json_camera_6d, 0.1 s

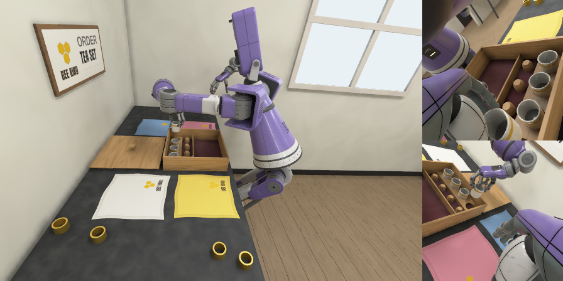R 64 -339 1361, -9 87 49, -86 18 -48, 96, tips 15 -12 123, 21 106 124, 4 106 125, -13 107 122. L -209 -104 1164, -9 87 48, -83 -33 45, 43, tips 15 -16 124, 25 -73 125, 6 -74 125, -10 -43 55. Base. Camera 648, 10 -87 -49
{"right": {"position": [0.064, -0.339, 1.361], "rotation": [0.506, 0.464, -0.727, -0.857, 0.180, -0.482], "gripper": 0.096, "thumb": [0.015, -0.012, 0.123], "index": [0.021, 0.106, 0.124], "middle": [0.004, 0.106, 0.125], "ring": [-0.013, 0.107, 0.122]}, "left": {"position": [-0.209, -0.104, 1.164], "rotation": [-0.549, 0.363, -0.753, -0.831, -0.332, 0.446], "gripper": 0.043, "thumb": [0.015, -0.016, 0.124], "index": [0.025, -0.073, 0.125], "middle": [0.006, -0.074, 0.125], "ring": [-0.010, -0.043, 0.055]}, "base": [0.000, 0.000, 0.000]}

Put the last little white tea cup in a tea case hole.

{"right": {"position": [0.064, -0.339, 1.361], "rotation": [0.506, 0.464, -0.727, -0.857, 0.178, -0.483], "gripper": 0.096, "thumb": [0.015, -0.012, 0.123], "index": [0.021, 0.106, 0.124], "middle": [0.004, 0.106, 0.125], "ring": [-0.013, 0.107, 0.122]}, "left": {"position": [-0.210, -0.104, 1.178], "rotation": [-0.578, 0.353, -0.736, -0.811, -0.355, 0.466], "gripper": 0.028, "thumb": [0.016, -0.034, 0.121], "index": [0.024, -0.065, 0.123], "middle": [0.006, -0.065, 0.123], "ring": [-0.010, -0.043, 0.055]}, "base": [0.000, 0.000, 0.000]}
